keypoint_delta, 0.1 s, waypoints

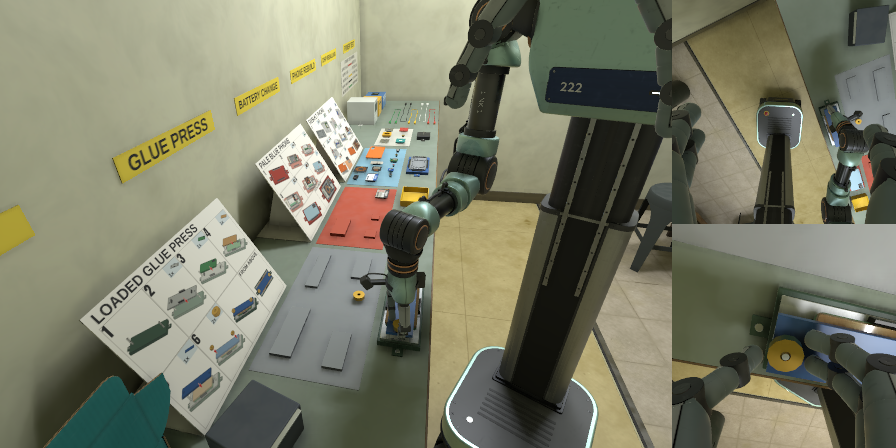R 105 602 581, 0 100 1, -3 -1 100, 34, tips 0 -26 146, 12 25 146, -12 25 147. L 161 73 294, 0 100 0, -78 0 63, 126, tips 0 75 145, 12 -74 147, -12 -74 147. Base. Camera 663, -3 51 86, 100 5 0

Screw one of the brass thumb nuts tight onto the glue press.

R502500501537500510463500489t500500500i500501500m500501500 L500500500500500501500500501 B500500500
